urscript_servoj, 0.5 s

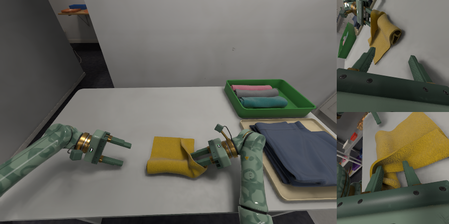R joints 20 -5 12 103 128 -154 -166, 422 -99 32, -9 89 -45, 89 -13 -43, 44. L joints 31 52 -34 103 135 -78 60, 431 167 60, -7 -88 -47, -40 45 -80, 77. Torso joints 236. Base. Head 0 45. Camera 192 0 523, 71 0 -71, 0 -100 0
servoj([0.3467, -0.0814, 0.2058, 1.8000, 2.2280, -2.6932, -2.8950]) # right
rq_move(154) # right
servoj([0.5454, 0.9111, -0.5927, 1.8021, 2.3586, -1.3694, 1.0555]) # left
rq_move(77) # left
set_torso([0.236])
set_base([0.000, 0.000, 0.0000])
set_head([-0.0026, 0.7839])

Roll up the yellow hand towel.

servoj([0.3467, -0.0819, 0.2061, 1.7991, 2.2274, -2.6937, -2.8955]) # right
rq_move(153) # right
servoj([0.6740, 1.0041, -0.8051, 1.8035, 2.4332, -1.2193, 1.9511]) # left
set_head([-0.0049, 0.7828])
